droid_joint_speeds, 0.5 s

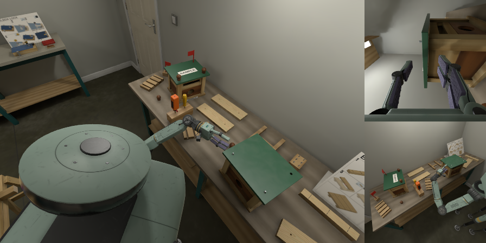R joints -38 55 69 116 -136 -57 -35, 537 -331 203, -47 -88 6, -4 -5 -100, 56. Torso joints 614. Base. Camera 4 -222 957, 63 15 -76, 23 -97 0

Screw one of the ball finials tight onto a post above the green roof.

[0.00, -0.01, 0.00, -0.01, 0.00, -0.01, 0.01, 0.53, 0.000, 0.000, 0.000, 0.000]
